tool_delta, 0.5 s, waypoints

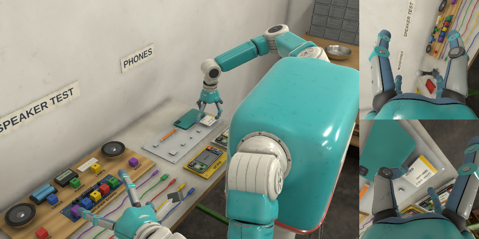R 112 858 1297, 0 100 1, 79 0 -62, 60, tips 0 -37 123, 96 0 109, 0 37 123, -93 0 111. L -134 553 495, -55 30 78, 82 38 44, 126, tips 0 73 123, 73 0 123, 0 -73 123, -73 0 123. Base. Camera 902, -1 56 83, 100 2 0

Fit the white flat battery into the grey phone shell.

R501500523500500500501t500500500i500500500m500501501r497500497 B500500500
